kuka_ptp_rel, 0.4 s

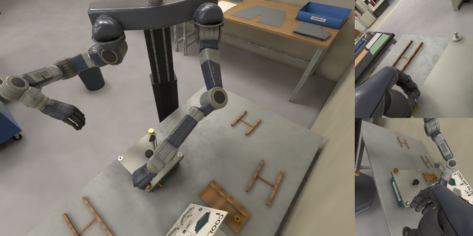R joints 107 70 -69 95 110 -109 -80, 266 -437 321, 0 0 -100, 26 97 0, 40, tips 15 19 124, 21 74 126, 4 74 125, -13 75 122, -28 76 109. L joints -15 59 -64 40 74 -51 -40, 511 -197 124, 0 0 -100, -16 99 0, 0, tips 17 -51 115, 22 -57 124, 5 -58 124, -10 -43 56, -22 -42 51. Torso joints 753. Base. Camera 856 -86 916, -64 10 -76, 22 97 -5

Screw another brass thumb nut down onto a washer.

R: PTP_REL {A1 -0.04, A2 0.00, A3 0.00, A4 0.16, A5 0.01, A6 0.07, A7 0.18}
R: GRIP(39.8)
L: PTP_REL {A1 0.17, A2 -0.09, A3 0.10, A4 0.05, A5 0.21, A6 -0.04, A7 -0.46}
L: GRIP(0.5)
L: SET_thumb({thumb_x -0.9, thumb_y -2.3, thumb_z 1.6})
L: SET_index({index_x -0.6, index_y 6.4, index_z -2.0})
L: SET_middle({middle_x 0.3, middle_y 1.1, middle_z 1.8})
